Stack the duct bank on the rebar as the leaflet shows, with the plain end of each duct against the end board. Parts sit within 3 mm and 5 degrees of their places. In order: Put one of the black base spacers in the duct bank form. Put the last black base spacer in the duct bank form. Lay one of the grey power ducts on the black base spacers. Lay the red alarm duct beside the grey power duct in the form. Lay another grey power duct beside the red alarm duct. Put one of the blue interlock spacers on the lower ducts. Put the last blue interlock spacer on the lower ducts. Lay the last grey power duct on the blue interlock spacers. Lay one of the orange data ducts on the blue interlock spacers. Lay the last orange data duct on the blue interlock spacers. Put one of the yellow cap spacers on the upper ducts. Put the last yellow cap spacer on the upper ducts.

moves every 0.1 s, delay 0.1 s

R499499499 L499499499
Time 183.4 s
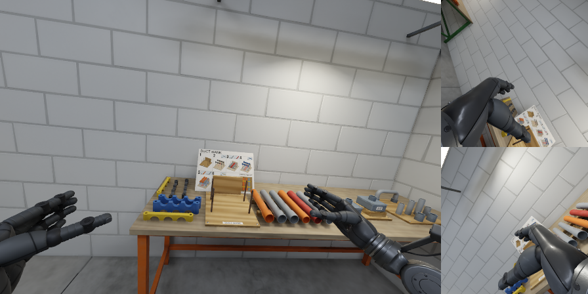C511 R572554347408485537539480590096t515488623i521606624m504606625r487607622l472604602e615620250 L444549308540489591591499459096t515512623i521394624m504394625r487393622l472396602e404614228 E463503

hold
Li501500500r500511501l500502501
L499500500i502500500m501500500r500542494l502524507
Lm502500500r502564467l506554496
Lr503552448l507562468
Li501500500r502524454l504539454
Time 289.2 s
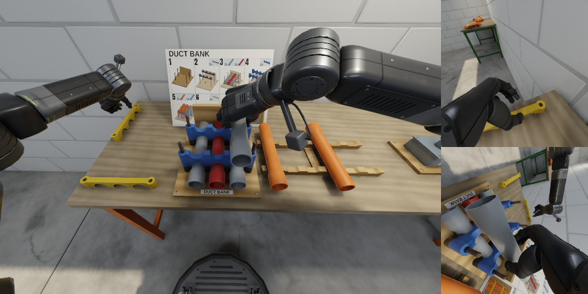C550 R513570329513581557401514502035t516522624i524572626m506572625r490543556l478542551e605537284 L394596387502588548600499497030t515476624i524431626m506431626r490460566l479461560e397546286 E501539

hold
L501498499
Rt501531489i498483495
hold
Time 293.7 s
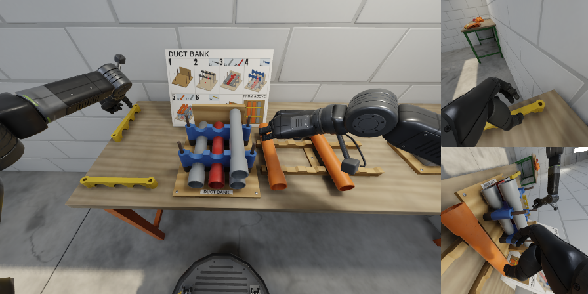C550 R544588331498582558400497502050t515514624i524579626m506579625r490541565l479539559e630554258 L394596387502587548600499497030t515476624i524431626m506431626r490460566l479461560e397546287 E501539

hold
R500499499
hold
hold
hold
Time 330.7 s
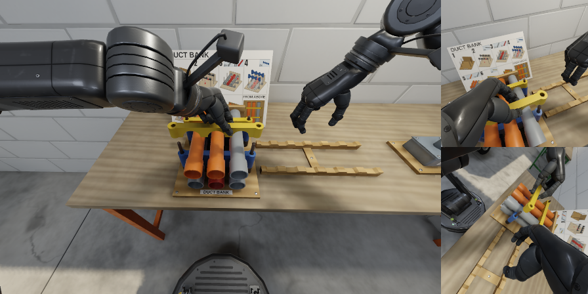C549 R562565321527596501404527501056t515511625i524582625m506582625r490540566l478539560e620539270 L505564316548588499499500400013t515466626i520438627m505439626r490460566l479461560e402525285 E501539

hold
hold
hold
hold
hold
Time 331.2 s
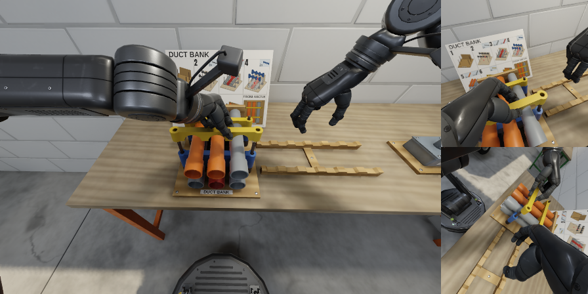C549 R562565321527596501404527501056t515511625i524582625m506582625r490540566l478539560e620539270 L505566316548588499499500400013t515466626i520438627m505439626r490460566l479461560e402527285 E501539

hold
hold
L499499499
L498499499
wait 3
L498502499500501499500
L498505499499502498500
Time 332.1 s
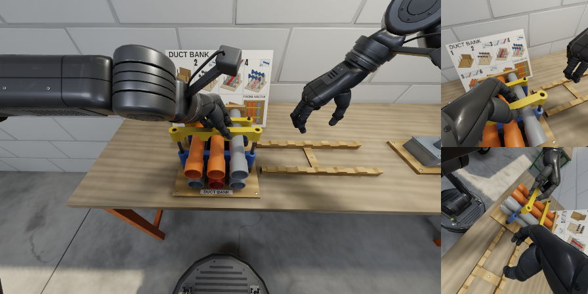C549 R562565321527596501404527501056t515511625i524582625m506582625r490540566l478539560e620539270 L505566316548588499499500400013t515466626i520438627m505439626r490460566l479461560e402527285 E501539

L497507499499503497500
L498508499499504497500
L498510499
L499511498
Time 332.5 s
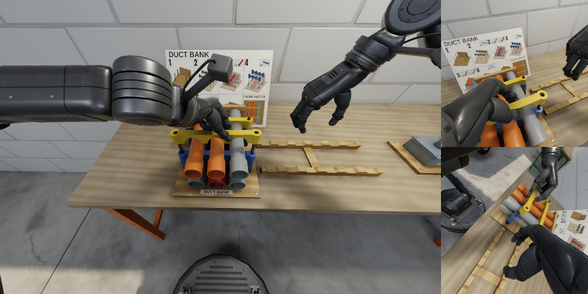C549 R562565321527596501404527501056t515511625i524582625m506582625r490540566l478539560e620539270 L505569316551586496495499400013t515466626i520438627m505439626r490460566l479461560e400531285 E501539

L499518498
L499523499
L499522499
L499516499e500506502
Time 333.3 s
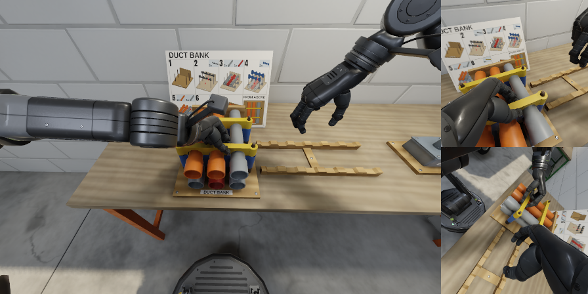C549 R562565321527596501404527501056t515511625i524582625m506582625r490540566l478539560e620539270 L505582316552586496494499400013t515466626i520438627m505439626r490460566l479461560e399537287 E501539

L498500499
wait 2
Lt499497499i500504499m499500500
L499500499499500500500t499500500i499500500m500501500
Lt500501500i500499500m500499500
L499498499t500501500i499498500m500499500
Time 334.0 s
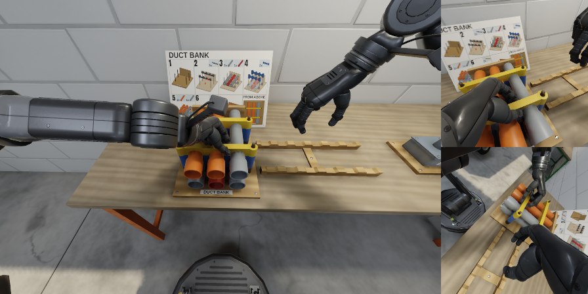C549 R562565321527596501404527501056t515511625i524582625m506582625r490540566l478539560e620539270 L505582316552586495494498400015t515468626i520437627m504438626r490460566l479461560e399538287 E501539

L499490499t500502500i500498500m500498500
L498479499501500500500t500502500i499497500m500497500
L492466500t500507499i501494499m501492500
L483460501t500510498i502490498m501487499
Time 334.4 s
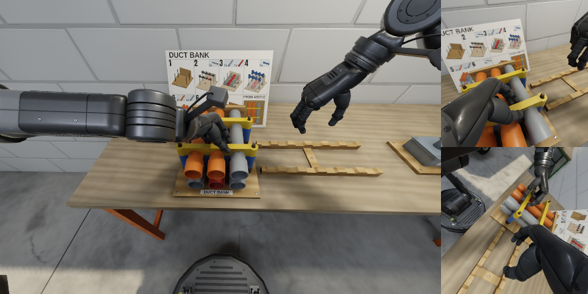C549 R562565321527596501404527501056t515511625i524582625m506582625r490540566l478539560e620539270 L504575316551586495494498400022t515471626i519434627m505434626r490460566l479461560e398534285 E501539

L468469503t500514498i503488498m501484499e473492476
L454483504t500515499i503487499m501483500e463503468
L446493504t500510500m501490500e459511463
L444497505m501497500
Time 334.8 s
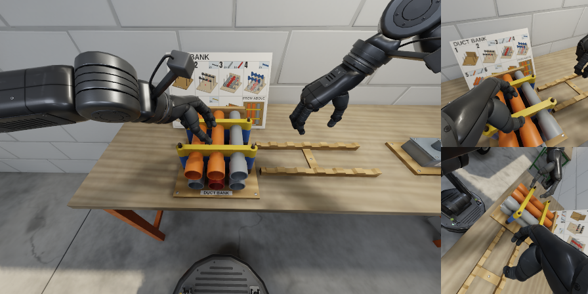C549 R562567322527596501404527501056t515511625i524582625m506582625r490540566l478539560e620540271 L488568319552586496494499400055t515487625i523419626m506415626r490460566l479461560e385535274 E501539

L445498505m500502500
L446498505m500504500
L446497505
L446497505
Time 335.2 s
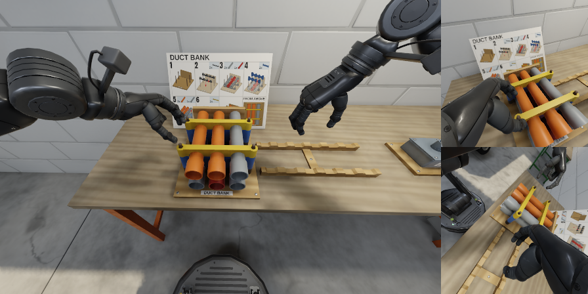C549 R562567322527596501404527501056t515511625i524582625m506582625r490540566l478539560e620540271 L469568320552585496494499400056t515488625i523418625m506417625r490460566l479461560e375541262 E501539

L448497505
L453498504
L464498503
L477498502
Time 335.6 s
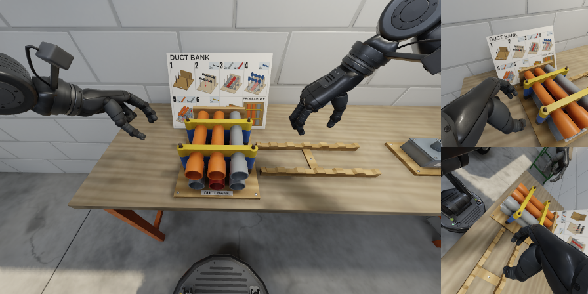C549 R562567322527596501404527501056t515511625i524582625m506582625r490540566l478539560e620540271 L449567323552585495494498400055t515488625i523418625m506418625r490460566l479461560e368547248 E501539

L490498501
L497499500
hold
hold
hold
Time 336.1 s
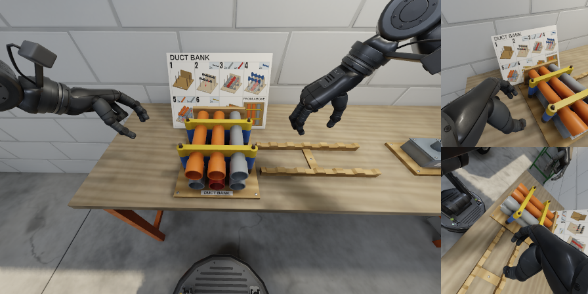C549 R562567322527596501404527501056t515511625i524582625m506582625r490540566l478539560e620540271 L445567323552586495494498400055t515488625i523418625m506418625r490460566l479461560e367548244 E501539

hold
L501499499
L502499499
hold
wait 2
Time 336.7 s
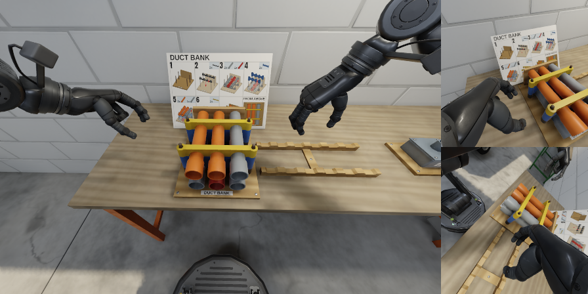C549 R562567322527596501404527501056t515511625i524582625m506582625r490540566l478539560e620540271 L445567323551586495494498400055t515488625i523418625m506418625r490460566l479461560e367548245 E501539

hold
hold
hold
hold
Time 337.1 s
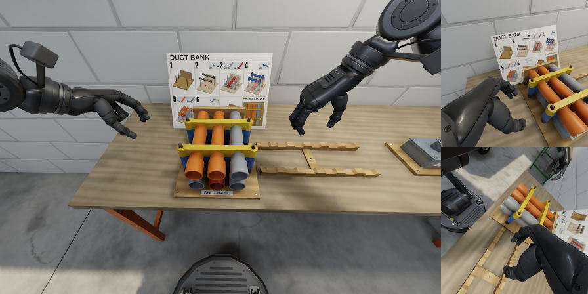C549 R562567322527596501404527501056t515511625i524582625m506582625r490540566l478539560e620540271 L445567323552586495494498400055t515488625i523418625m506418625r490460566l479461560e367548245 E501539

hold
hold
hold
hold
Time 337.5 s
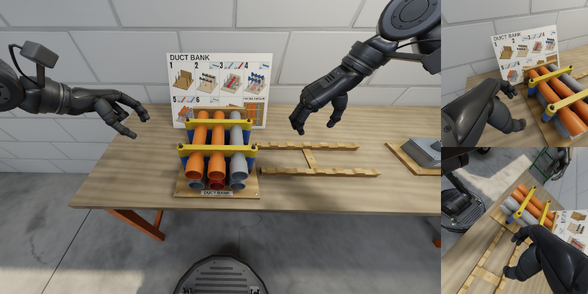C549 R562567322527596501404527501056t515511625i524582625m506582625r490540566l478539560e620540271 L445567323552586495494498400055t515488625i523418625m506418625r490460566l479461560e367548245 E501539

done
